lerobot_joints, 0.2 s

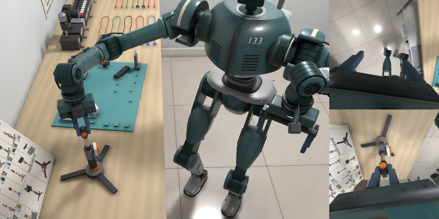R joints 69 44 -49 74 74 -98 -27, 577 -313 245, 15 19 -97, -76 65 1, 21. L joints 129 57 -107 112 -65 98 -127, 386 253 373, 0 0 -100, 0 -100 0, 110. Torso joints 394. Base. Camera 1003 269 1025, -59 -37 -71, -53 85 0
{"right_j1.pos": 69.5, "right_j2.pos": 44.0, "right_j3.pos": -48.7, "right_j4.pos": 74.0, "right_j5.pos": 74.3, "right_j6.pos": -98.2, "right_j7.pos": -27.1, "right_grip.pos": 19, "left_j1.pos": 129.4, "left_j2.pos": 57.3, "left_j3.pos": -106.9, "left_j4.pos": 112.0, "left_j5.pos": -64.6, "left_j6.pos": 97.9, "left_j7.pos": -126.6, "left_grip.pos": 100, "t1.pos": 393.8, "forward.pos": 0.0, "left.pos": 0.0, "turn_left.pos": 0.0}

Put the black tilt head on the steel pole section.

{"right_j1.pos": 69.5, "right_j2.pos": 43.6, "right_j3.pos": -49.1, "right_j4.pos": 72.7, "right_j5.pos": 74.0, "right_j6.pos": -98.1, "right_j7.pos": -27.9, "right_grip.pos": 0, "left_j1.pos": 129.4, "left_j2.pos": 57.1, "left_j3.pos": -106.9, "left_j4.pos": 111.8, "left_j5.pos": -64.5, "left_j6.pos": 97.9, "left_j7.pos": -126.6, "left_grip.pos": 100, "t1.pos": 393.6, "forward.pos": 0.0, "left.pos": 0.0, "turn_left.pos": 0.0}
